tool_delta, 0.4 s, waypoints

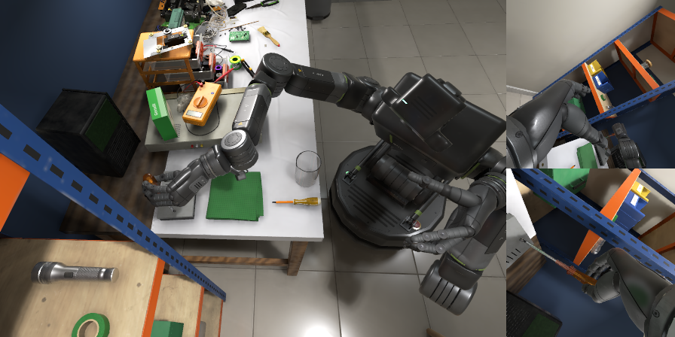R -273 581 304, -95 18 25, -23 10 -97, 15, tips 15 30 124, 20 60 125, 4 60 124, -13 59 121, -28 57 110. L 252 482 193, -98 -5 22, 22 -8 97, 96, tips 15 12 123, 21 -106 124, 4 -106 125, -13 -107 122, -28 -104 102. Camera 1530, -6 86 51, 100 7 0

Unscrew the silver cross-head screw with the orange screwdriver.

R505499500476498495486t504542479i498470484m501491496r501493498 L500501500500500500500
